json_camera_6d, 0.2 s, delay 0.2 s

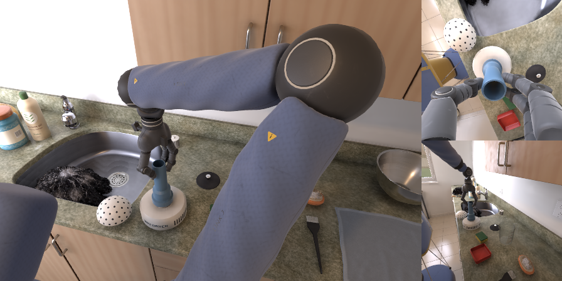R -171 94 865, -3 79 61, 59 -48 65, 32, tips 0 -26 176, 15 29 178, -15 28 178. Camera 1748, 2 -79 -62
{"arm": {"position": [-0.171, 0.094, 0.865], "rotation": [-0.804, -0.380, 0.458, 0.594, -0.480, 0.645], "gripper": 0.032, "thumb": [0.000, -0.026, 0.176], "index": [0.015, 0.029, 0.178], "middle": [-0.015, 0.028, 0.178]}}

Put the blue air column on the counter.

{"arm": {"position": [-0.170, 0.072, 0.847], "rotation": [-0.802, -0.381, 0.461, 0.597, -0.478, 0.644], "gripper": 0.017, "thumb": [0.000, 0.002, 0.163], "index": [0.015, 0.004, 0.170], "middle": [-0.015, 0.004, 0.170]}}
